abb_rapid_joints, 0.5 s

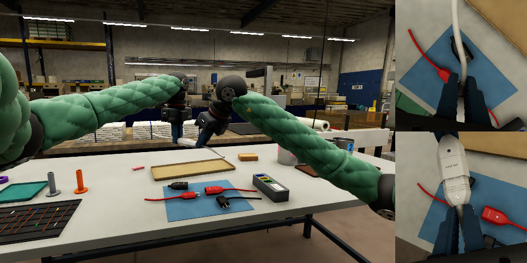R joints 36 26 -37 120 -148 96 28, 750 -76 205, 52 22 -83, 39 -92 0, 8. L joints 68 17 -65 82 65 -104 -100, 867 -28 197, 1 1 -100, 39 -92 0, 10. Torso joints 764. Camera 147 189 368, 91 -38 -18, -39 -92 0
T_ROB_R: MoveAbsJ [36.3,26.0,-37.2,120.2,-147.6,96.5,28.1], vmax, fine, tool0;
T_ROB_R: g_MoveTo 8.4;
T_ROB_L: MoveAbsJ [67.8,16.9,-64.9,82.5,64.7,-103.8,-99.6], vmax, fine, tool0;
T_ROB_L: g_MoveTo 9.7;
Set_torso [764.0];

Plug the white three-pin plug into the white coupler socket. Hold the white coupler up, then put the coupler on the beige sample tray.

T_ROB_R: MoveAbsJ [37.5,25.1,-37.7,117.6,-148.0,95.0,27.4], vmax, fine, tool0;
T_ROB_R: g_MoveTo 0.0;
T_ROB_L: MoveAbsJ [67.7,16.8,-64.8,82.6,65.1,-104.0,-99.4], vmax, fine, tool0;
T_ROB_L: g_MoveTo 0.4;
